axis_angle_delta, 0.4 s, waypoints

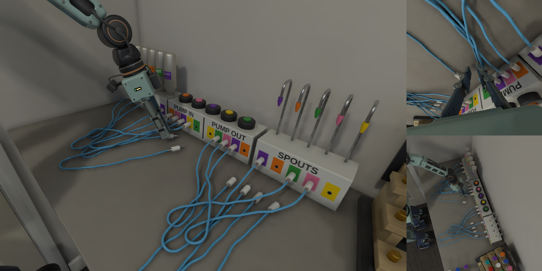R 553 26 910, 28 -24 -93, 64 77 -1, 21. Base. Camera 220 -419 1227, 65 56 -52, 68 -74 6

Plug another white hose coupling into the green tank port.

position: 0.1 -0.2 -1.5; rotation: 0.49 -0.10 0.86 0.1; gripper: 2.0
base: 0.0 0.0 0.0
